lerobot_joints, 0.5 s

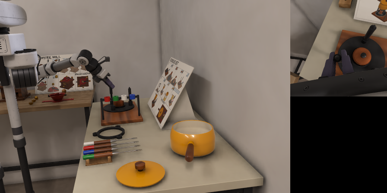R joints -108 80 79 138 122 83 -56, 604 285 130, 54 32 -78, 51 -86 0, 15. Torso joints 609. Base. Camera 626 -1205 445, 11 96 -25, 99 -12 -6
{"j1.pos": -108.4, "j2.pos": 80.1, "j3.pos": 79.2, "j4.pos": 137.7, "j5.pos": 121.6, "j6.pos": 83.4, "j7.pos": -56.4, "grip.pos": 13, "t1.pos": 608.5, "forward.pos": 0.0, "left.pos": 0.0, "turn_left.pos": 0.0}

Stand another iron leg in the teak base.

{"j1.pos": -109.3, "j2.pos": 78.0, "j3.pos": 83.4, "j4.pos": 138.0, "j5.pos": 125.9, "j6.pos": 81.8, "j7.pos": -56.4, "grip.pos": 6, "t1.pos": 608.6, "forward.pos": -0.1, "left.pos": -0.2, "turn_left.pos": 0.0}
